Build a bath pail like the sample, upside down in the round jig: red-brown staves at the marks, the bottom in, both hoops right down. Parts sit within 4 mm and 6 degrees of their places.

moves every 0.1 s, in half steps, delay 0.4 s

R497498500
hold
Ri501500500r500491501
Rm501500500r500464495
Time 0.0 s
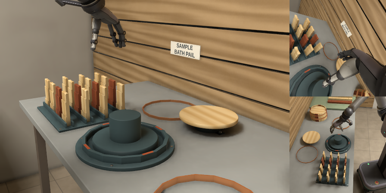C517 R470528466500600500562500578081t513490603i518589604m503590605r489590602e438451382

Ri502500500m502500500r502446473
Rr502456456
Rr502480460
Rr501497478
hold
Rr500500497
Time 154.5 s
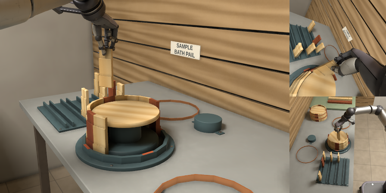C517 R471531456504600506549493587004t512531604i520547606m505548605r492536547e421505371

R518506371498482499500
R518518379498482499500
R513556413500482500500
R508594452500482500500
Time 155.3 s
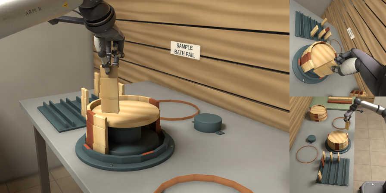C517 R478539415502600507529492595004t512531604i520547606m505548605r492536547e408515358

R499546502
R499522502
R497506503
hold
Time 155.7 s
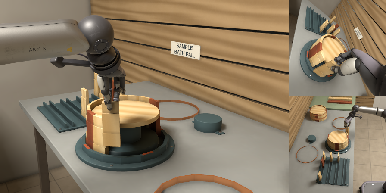C517 R478558415501600507521493597004t512531604i520547606m505548605r492536547e408516358

hold
hold
hold
hold
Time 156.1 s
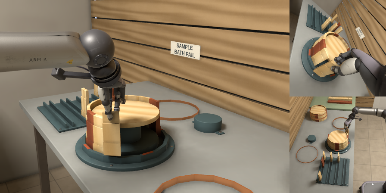C517 R478561415502600507521493597004t512531604i520547606m505548605r492536547e408516358

hold
Ri498492497m500494497
hold
R499500504
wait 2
R502500504506502502500
R505500507512502504500
R507500513510502503500
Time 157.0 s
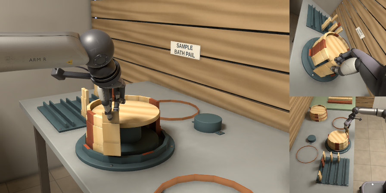C517 R478561415502600507521493597004t512531604i520547606m505548605r492536547e408516358

R505502522
R502502522503502500500
R499502517500502500500
R497500510500504500500
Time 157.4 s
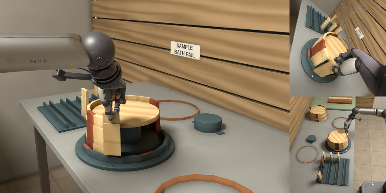C517 R479562416500599511522489597004t512531604i520547606m505548605r492536547e409516359

hold
R497500503
hold
hold
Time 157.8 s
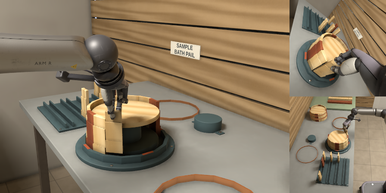C517 R479562419500599512523488596004t512531604i520547606m505548605r492536547e410515359

hold
R499502502500502500500
R499506502
R499512502
R497514503498500499500
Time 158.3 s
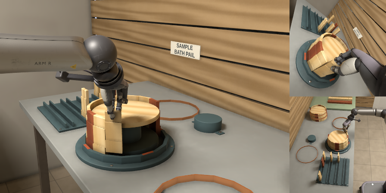C517 R479563419500599512524488596004t512531604i520547606m505548605r492536547e410515359

R497512507494502501500
R498508512489502501500
R498504512
R499500507
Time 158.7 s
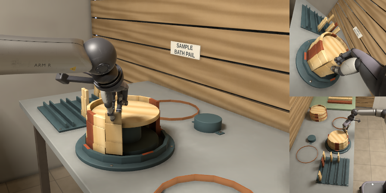C517 R479564419500599512525488596004t512531604i520547606m505548605r492536547e410515359

hold
hold
R499504502t501506499i499496499m500497499
R500508503t500499500i500499500m500499500
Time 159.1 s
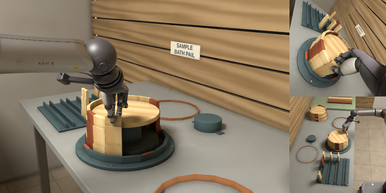C517 R479566421500600508526493596004t512531604i520547606m505548605r492536547e411515360

R499508502499500502500t500499500i500502500m500502500
R499504502t500498500i500503500m500503500
Rt500497500i500504500m500504500
R499494502t500494500i500508500m500506500r500499502
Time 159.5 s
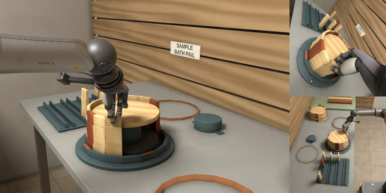C517 R479567421500600508526493596005t512529605i520547606m505548605r492536547e411515360

R497474503500502500500t501496500i500506500m500504500r500499504
R497452513500506500500m500503500r500498506
R488452547501512498500r500499505
R480464586498516499500r500499505
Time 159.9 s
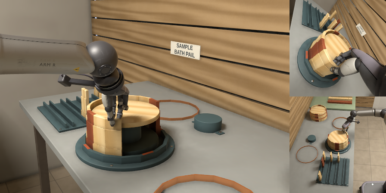C517 R479567421499600507526493596013t512526605i520551606m505552605r492536547e411515361

R472482616498518499500
R469492629500518500500
R469498631501520498500
R469498631501520498500
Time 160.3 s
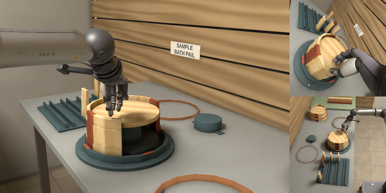C517 R478560427500600507532493595019t513524605i520555606m505555605r492534553e412514361

R468498633501520498500
R467498635501520498500e556478571
R467498635500522500500e556478581
R468500633500522500500e554478592
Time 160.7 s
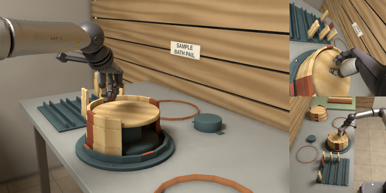C517 R473559450501600506543494590019t513524605i520555606m505555605r492533555e419510367

R466498632503522500500e551478605
R469498631501520498500e545482610
R467498630501520498500
R469498631501520498500
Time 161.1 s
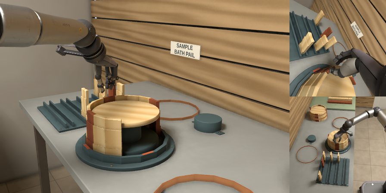C517 R467559473502600506553494584019t513524605i520555606m505555605r492533555e428506381

R466498632501522498500
R466498632500522500500
R466498632500522500500
R466498632501520498500e485504637
